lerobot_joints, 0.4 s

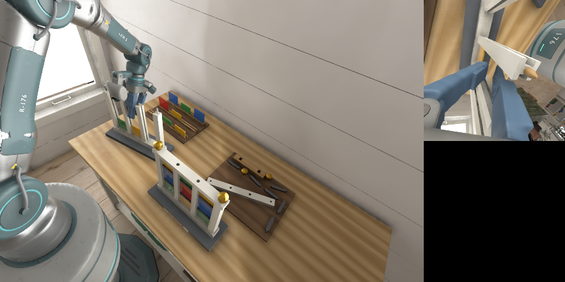R joints -18 35 98 4 67 -82, 484 162 918, -35 -5 -94, -93 -12 35, 14. Torso joints 144. Base. Camera 99 -431 1500, 60 32 -73, 56 -82 11
{"j1.pos": -17.8, "j2.pos": 34.9, "j3.pos": 98.4, "j4.pos": 4.0, "j5.pos": 67.0, "j6.pos": -81.7, "grip.pos": 16, "t1.pos": 144.4, "forward.pos": 0.0, "left.pos": 0.0, "turn_left.pos": 0.0}

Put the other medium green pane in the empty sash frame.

{"j1.pos": -16.8, "j2.pos": 31.1, "j3.pos": 90.9, "j4.pos": 3.5, "j5.pos": 77.0, "j6.pos": -80.9, "grip.pos": 23, "t1.pos": 144.3, "forward.pos": 0.0, "left.pos": 0.0, "turn_left.pos": 0.0}
